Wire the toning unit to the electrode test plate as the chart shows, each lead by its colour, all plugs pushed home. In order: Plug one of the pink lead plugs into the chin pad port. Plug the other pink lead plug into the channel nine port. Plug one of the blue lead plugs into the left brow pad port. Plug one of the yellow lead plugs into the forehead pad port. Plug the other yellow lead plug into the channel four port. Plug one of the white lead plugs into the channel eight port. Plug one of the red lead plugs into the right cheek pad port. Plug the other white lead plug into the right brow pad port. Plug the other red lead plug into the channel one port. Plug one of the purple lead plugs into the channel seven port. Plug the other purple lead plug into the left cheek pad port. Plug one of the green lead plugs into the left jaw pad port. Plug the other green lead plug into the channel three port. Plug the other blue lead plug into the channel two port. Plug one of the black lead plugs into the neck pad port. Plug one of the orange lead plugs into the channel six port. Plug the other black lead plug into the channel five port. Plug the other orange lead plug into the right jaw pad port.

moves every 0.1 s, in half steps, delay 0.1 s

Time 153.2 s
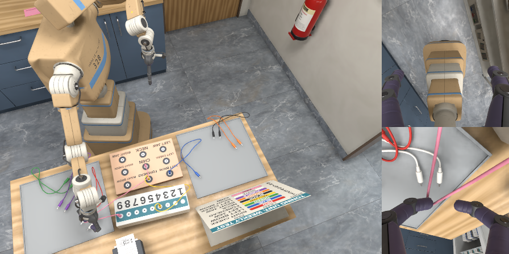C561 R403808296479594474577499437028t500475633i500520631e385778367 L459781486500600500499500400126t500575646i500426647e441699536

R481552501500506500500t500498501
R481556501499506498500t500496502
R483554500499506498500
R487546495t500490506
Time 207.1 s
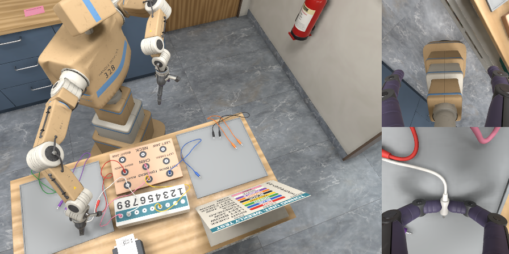C561 R389827301478597496519500402006t500487628i500510628e382722341 L478781455500600500473500404126t500575646i500426647e473700508

Rt500512494
Ri500481489
hold
hold
R498470504501500497500
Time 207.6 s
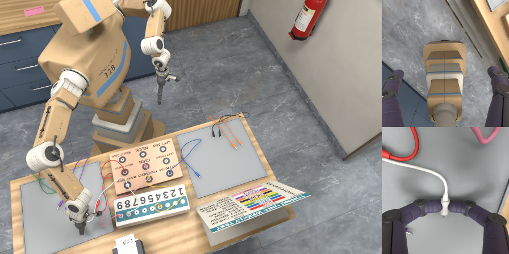C561 R389827301478597495519500402005t500488628i500510629e382722341 L478781455500600500473500404126t500575646i500426647e473700508

R498442504501500494500
R495436503504500488500t500511494i500483489e461468507
R492442506507500481500t500512492i500481487e458468509
R493442507509500477500t500511494i500483489
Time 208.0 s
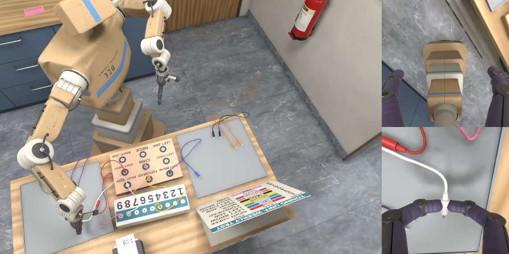C561 R389817300485599497519500402005t500488629i500510629e376718341 L478781455500600500473500404126t500575646i500426647e473700508

R496440508509500474500t500512492i500481487
R497424507511502466500
R502412513512504458500
R519410528515504454500
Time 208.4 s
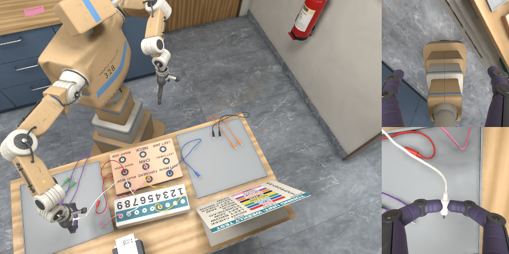C561 R390803301509600504518503402005t500488629i500510629e365709345 L478781455500600500473500404126t500575646i500426647e473700508

R537428545513504455500
R555454557512504453500
R565478564512506453500
R570492568511506452500
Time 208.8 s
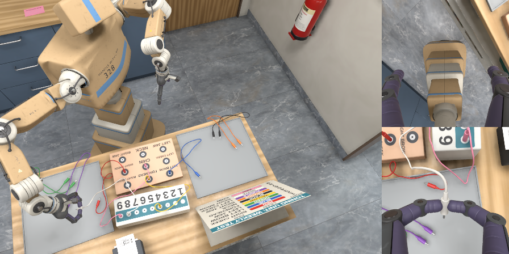C561 R400790311542590512516505401005t500488629i500510629e350705353 L478781455500600500473500404126t500575646i500426647e473700508

R570498568508506451500e440548526
R573500569505506451500e447554526
R570500568504504452500e455566523
R573500569504504449500e465574519
